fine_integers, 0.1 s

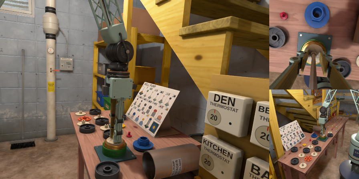R 174 -506 88, 0 0 -100, -100 0 0, 39. Camera -472 -287 386, 90 -41 -15, -40 -91 7
17434,-50569,8798,22195,-22178,43,3912

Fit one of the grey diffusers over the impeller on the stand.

17324,-49766,10598,22196,-22175,45,3913
